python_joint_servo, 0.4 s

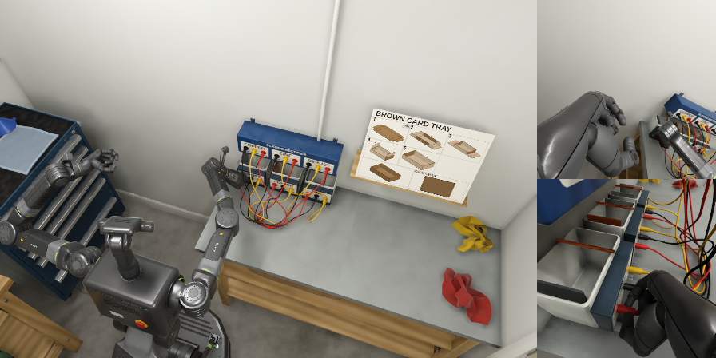R joints 94 1 -87 40 45 -94 145, 723 -121 44, 50 6 -86, -9 -99 -11, 0, tips 14 37 105, 18 57 109, 6 45 62, -10 43 56, -22 42 51. L joints 140 89 -88 123 103 -56 87, 418 266 373, 31 -85 -42, -94 -35 0, 10, tips 18 -29 107, 18 -64 108, 6 -43 74, -10 -41 65, -22 -39 59. Torso joints 194. Base. Camera -314 -627 1602, 56 20 -81, 32 -95 -1
right.servo_j([1.647, 0.010, -1.521, 0.704, 0.787, -1.640, 2.535])
right.gripper.move(0.000)
right.move_thumb(0.014, 0.037, 0.105)
right.move_index(0.018, 0.057, 0.109)
right.move_middle(0.006, 0.045, 0.062)
right.move_ring(-0.010, 0.043, 0.056)
right.move_little(-0.022, 0.042, 0.051)
left.servo_j([2.441, 1.559, -1.537, 2.148, 1.805, -0.978, 1.513])
left.gripper.move(0.010)
left.move_thumb(0.018, -0.029, 0.107)
left.move_index(0.018, -0.064, 0.108)
left.move_middle(0.006, -0.043, 0.074)
left.move_ring(-0.010, -0.041, 0.065)
left.move_little(-0.022, -0.039, 0.059)
torso.move(0.194)
base.move(0.000, 0.000, 0.000)

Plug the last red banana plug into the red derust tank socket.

right.servo_j([1.646, 0.015, -1.516, 0.698, 0.785, -1.619, 2.524])
right.move_thumb(0.021, 0.059, 0.090)
right.move_index(0.023, 0.035, 0.091)
right.move_middle(0.007, 0.044, 0.063)
right.move_ring(-0.010, 0.043, 0.055)
left.servo_j([2.439, 1.555, -1.540, 2.145, 1.804, -0.975, 1.512])
left.move_middle(0.006, -0.044, 0.074)
left.move_ring(-0.010, -0.041, 0.066)
left.move_little(-0.021, -0.039, 0.060)
